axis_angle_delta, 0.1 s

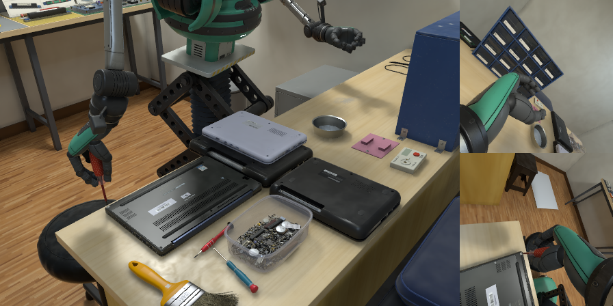R 129 -633 93, 11 16 -98, -83 -53 -18, 9, tips 16 33 124, 24 59 125, 6 56 125, -10 43 56, -22 42 51. L 363 211 207, 37 -93 -2, -93 -36 -3, 42, tips 15 -18 124, 23 -75 126, 6 -75 125, -10 -40 66, -21 -39 60. Base. Camera 765 -1092 584, -47 72 -51, 84 54 -2

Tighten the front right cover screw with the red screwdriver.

right position: 0.1 0.1 -0.3; rotation: -0.30 -0.40 -0.87 0.2; gripper: 0.1; thumb: 0.2 1.7 -0.6; index: -0.2 -0.9 -0.3; middle: 0.0 -0.5 -0.2; ring: 0.0 0.0 0.0; little: 0.0 0.0 0.0
left position: 0.0 0.0 0.0; gripper: 4.2; thumb: 0.0 0.0 0.0; index: 0.0 0.0 0.0; middle: 0.0 0.0 0.0; ring: 0.0 0.0 0.0; little: 0.0 0.0 0.0
base: 0.0 0.0 0.0
